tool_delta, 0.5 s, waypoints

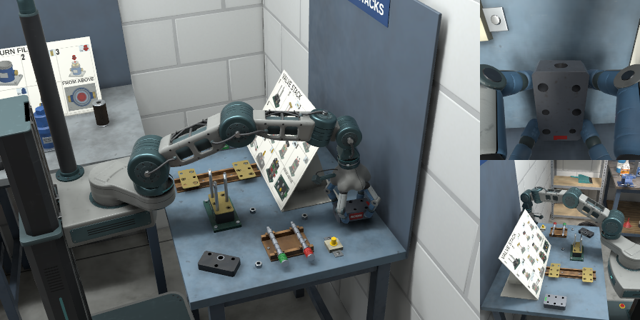R 270 1039 1322, 12 99 3, 55 -9 83, 77, tips 0 -47 156, 49 0 157, 0 48 157, -48 0 157. Base. Camera 1080, -3 54 84, 100 5 0

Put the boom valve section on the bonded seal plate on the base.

R632405373504498544485t500528491i455500481m500455481r544500481 B500500500
